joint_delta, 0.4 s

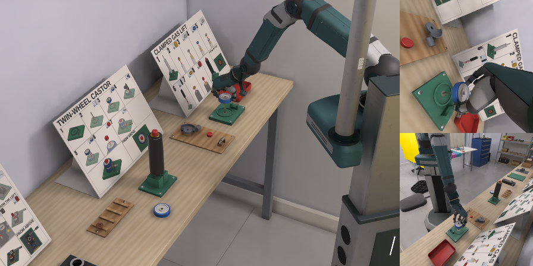R joints -28 63 89 -15 -35, 634 301 90, 32 -22 -92, 57 82 0, 33, tips 15 13 124, 15 77 125, 6 45 63. Torso joints 782. Base. Camera -1292 923 1374, 78 -21 -59, -27 -96 -1

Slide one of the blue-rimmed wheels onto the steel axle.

R501519489489505485t501514499i501486498m500500500 B500500500
